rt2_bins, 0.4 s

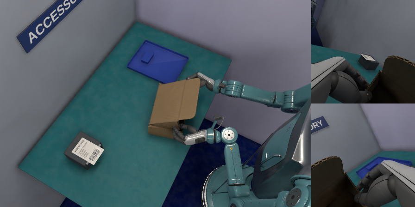R 571 -117 915, 61 71 -34, 76 -65 0, 2, tips 14 38 124, 22 55 126, 5 54 125. L 503 92 917, 92 -21 -34, -22 -98 0, 3, tips 14 -36 124, 20 -54 126, 5 -53 125. Base. Camera 375 528 1902, 23 -43 -87, -85 -53 3

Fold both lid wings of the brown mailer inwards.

0 128 128 130 128 128 128 241 126 116 132 130 138 132 128 132 129 128 128 130 128 128 128 238 126 140 132 128 116 132 128 123 129 128 128 128
